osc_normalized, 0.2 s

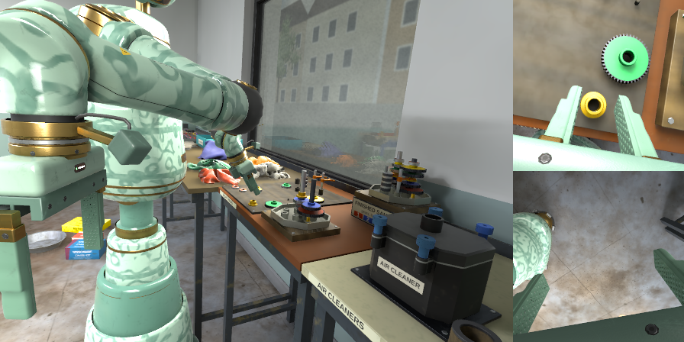R 141 -580 166, 0 0 -100, 0 -100 0, 110. L 371 109 58, 46 19 -87, 37 -93 0, 36. Base. Camera 322 -858 338, 5 98 -21, 100 -4 6

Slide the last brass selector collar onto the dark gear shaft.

[0.000, 0.000, 0.000, 0.000, 0.000, 0.000, -1.00, 0.000, 0.001, -0.069, 0.000, 0.000, 0.000, 0.35, 0.000, 0.000, 0.000]
